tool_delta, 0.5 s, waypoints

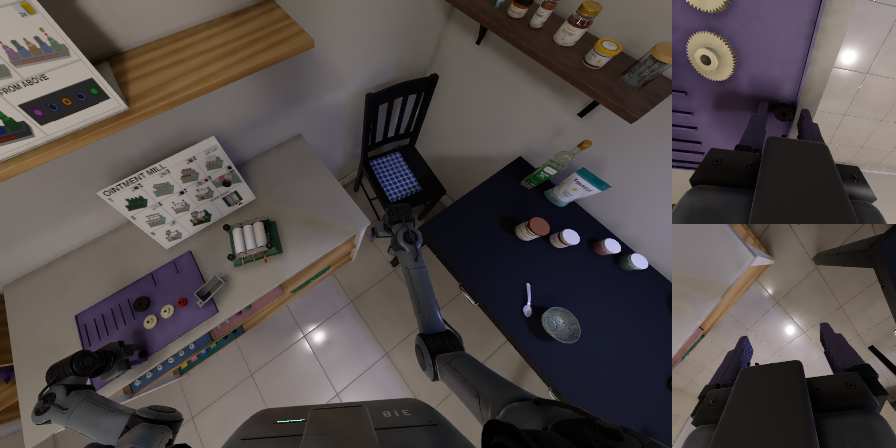R 189 823 265, 0 100 0, 100 0 6, 94. L -681 886 -141, 1 100 0, 55 -1 -83, 42. Base. Camera 920, 0 93 36, 100 0 0

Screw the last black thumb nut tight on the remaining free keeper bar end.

R500500500 L500500509501500499460 B500500500
